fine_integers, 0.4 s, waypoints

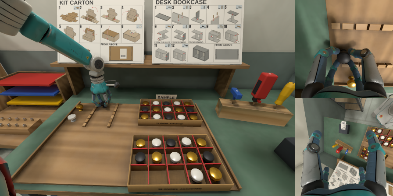R 496 -43 569, 24 -34 -91, 4 94 -34, 126, tips 0 -73 123, 72 0 123, 0 72 123, -72 0 123. L 436 565 36, 1 -1 -100, -14 -99 1, 32, tips 0 22 124, 23 0 124, 0 -23 124, -22 0 123. Base. Head 37 32. Camera 148 54 406, 68 51 -53, 60 -80 0
49595,-4292,56869,7,28475,-5122,12610,0,-7255,12322,7236,0,12328,0,7238,12328,-7237,0,12328,43635,56548,3563,31248,-2237,156,3173,0,2228,12354,2292,0,12368,0,-2286,12357,-2222,0,12345,0,0,0,6465,5602

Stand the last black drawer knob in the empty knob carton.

49590,-4292,56871,7,28475,-5122,12610,0,-7253,12323,7235,0,12329,0,7235,12329,-7235,0,12329,43639,56556,3575,31249,-2236,156,1496,0,1624,12125,1392,0,12051,0,-1465,12041,-1474,0,12044,5,0,0,6463,5601
